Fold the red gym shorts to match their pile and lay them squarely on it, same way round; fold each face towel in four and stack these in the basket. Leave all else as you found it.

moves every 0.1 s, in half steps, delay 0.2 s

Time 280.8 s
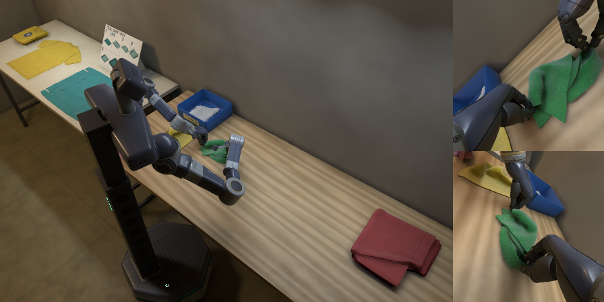C544 R486865617500600500478500597000t517539625i523554626m504551626r487547622l472549610e490814515 L447869649500600500419500441000t514447623i522446626m503454625r488453622l473451609e373797689

L494484499500506500500
L496488500500506500500
L496492498
hold
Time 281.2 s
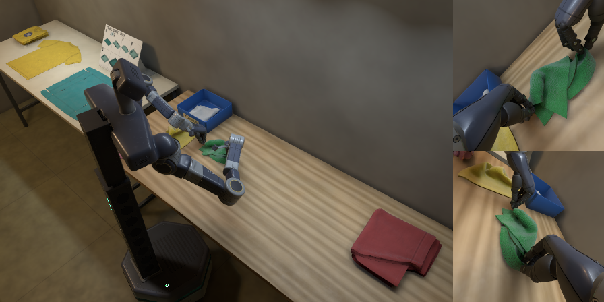C544 R486865617500600500478500597000t517539625i523554626m504551626r487547622l472549610e490814515 L446865649500600500416500445000t514447623i522446626m503454625r488453622l473451609e371794690

Lt501509502i499503499m501495500r500496500l500496500
L498500499t501510501i500502500
hold
Lt499506500i500505499m500497501
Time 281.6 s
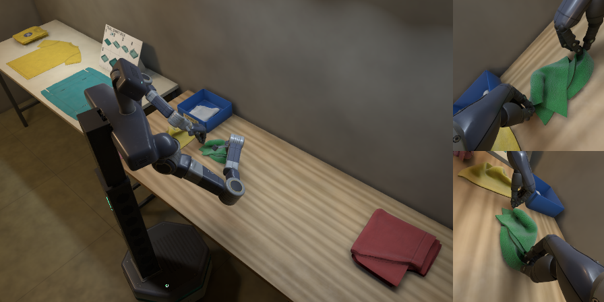C544 R486865617500600500478500597000t517539625i523554626m504551626r487547622l472549610e490814515 L446865649500600500416500446000t515451623i522444627m504453624r488450622l473448609e371793690

Lt499503500
Lt499501500i499504499
R499496497 L498498499t499501500i499502500
R501486498502502501500 L498488499497500497500t499511502i500495501m499488503r499491501l498492502
R503472497504502500500 L497476501494500493500t499528503i501477503m498477504r499476501l498480502
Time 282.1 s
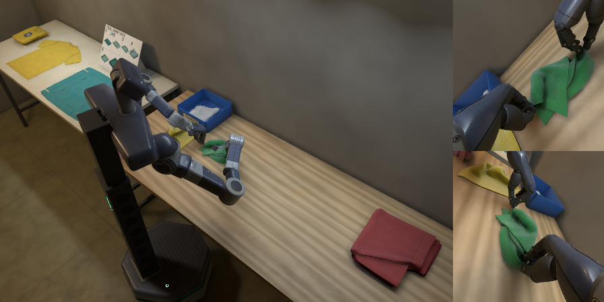C544 R486865617500600500478500597000t517539625i523554626m504551626r487547622l472549610e490814515 L446865649500600500416500446000t515453622i523446627m504453623r488449622l473447609e371793690

R504462495506502501500 L497470503493500492500t499536501i501469500m498464502r500473500l500469500
R504456495506504501500 L497468501493500492500t500530500i500472499m500474500r501474499l501475499e472478505
R506452496506506501500 L499464502491500490500i499485497m501485499e471474502
R509448495508506501500 L499462502490500489500m502493499l501494499
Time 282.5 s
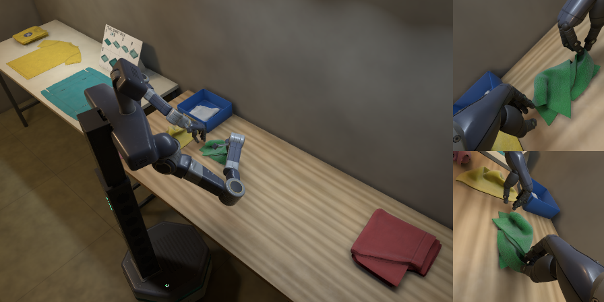C544 R487858617500600504480496598000t517539625i523554626m504551626r487547622l472549610e490813512 L445860649505600496416501446042t514481625i523423629m502425627r487425623l471422611e365790691

R509444495510504502500 L498462504490500489500i499499499m501497499
R509440495510506502500e506482487 L498462504488502488500
R509434495510506502500 L498464504486502487500
R511432496511508500500 L500464504486502487500t501499500i499500499l500499499
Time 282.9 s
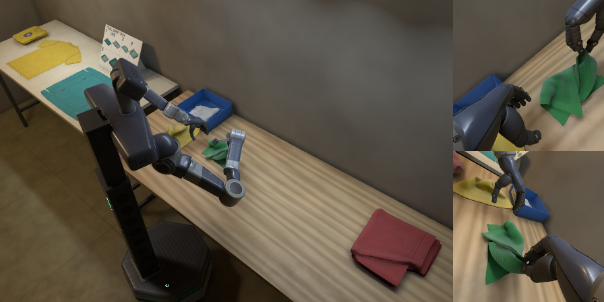C544 R489847616499599510484490598000t517539625i523554626m504551626r487547622l472549610e491810509 L446852650513598488416504446064t514493624i522414626m504414626r488414622l472412610e355785690

R511430496511510500500 L502464505487502485500
R512428497511510500500 L502466505487502485500
R511426496513510499500e507478490 L502466505484502486500e464474488
R511424496513512499500e506476487 L503466503484502486500e467472490
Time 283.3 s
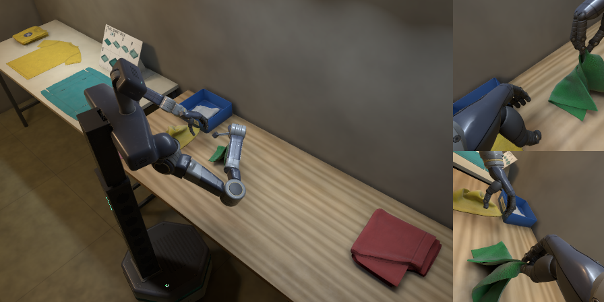C544 R492831616499598519491481598000t517539625i523554627m504551626r487547622l472549610e492806507 L447844651523595477416507446063t515493624i521414625m504414625r488414622l472412609e345781688

R512426497513512499500e506478492 L503468503485502485500l500501500e470476489
R512426497513510499500e507478494 L505468504485502485500e474478489
R512426497513510499500e506478496 L507470503484502486500e480480491
R512426499513512499500e505478498 L507472503484502486500e485480489
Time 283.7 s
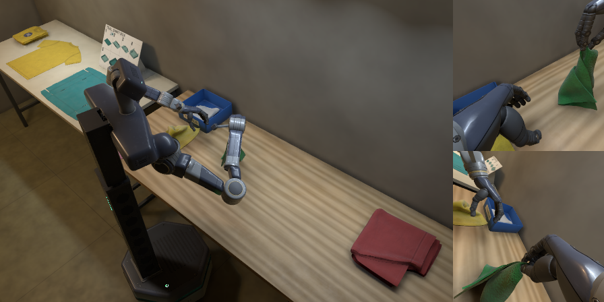C544 R495814616502596529499471596000t517539625i523554627m504550626r487547622l472549610e493801504 L448836652532588466416510447063t515492624i521414625m504414625r488414622l472412609e338775685

R510430498512512499500e507476499 L507476503484502486500
R511432496511510500500m500498500e507476499 L505478502486502487500
R510434498511510500500e507478499 L506482501486502487500
R510438498512510499500e506478501 L508484501488502488500
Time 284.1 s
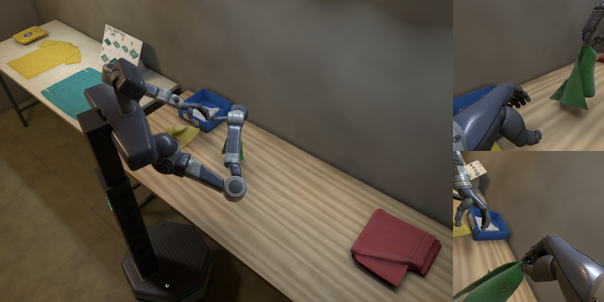C544 R498798616505593537507463593000t516542624i523555627m505541621r487547622l472549610e495795504 L450830652541580455416513447063t515492624i521414625m504414625r488414622l472412609e335771684

R509444500512508499500t503531484i496478490e505480502 L508486501488502488500
R510448498509508500500 L506490501490502489500
R507452499509508500500 L506492501491502491500
R505456498507506499500 L506492501491502491500
